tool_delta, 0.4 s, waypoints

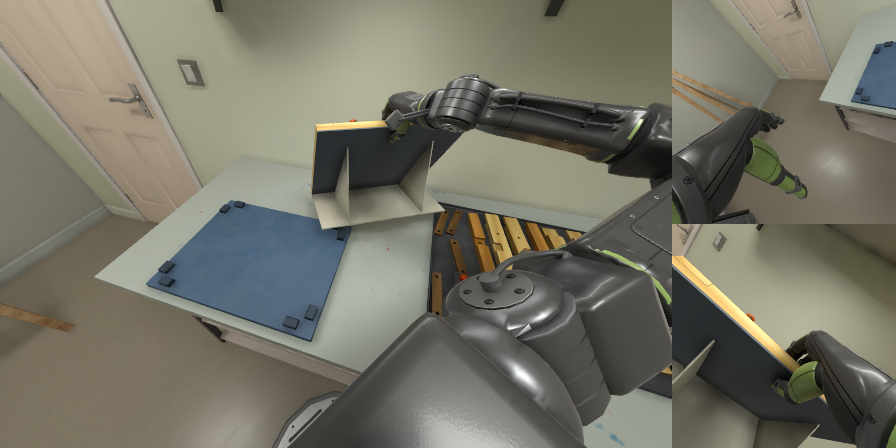R 137 238 565, -9 86 50, -30 -50 81, 24, tips 17 29 124, 20 68 126, 5 67 125, -12 66 122, -27 65 109. L -539 128 -17, 0 100 0, 62 0 -78, 96, tips 15 12 123, 21 -106 124, 4 -106 125, -13 -107 122, -28 -104 102. Base. Head -38 45. Camera 549, 0 71 71, 100 0 0

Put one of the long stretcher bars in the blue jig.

R506505499499497502486t501554465i500464483m499482492r501492498l501497499 L500500500500500500500 B500500500
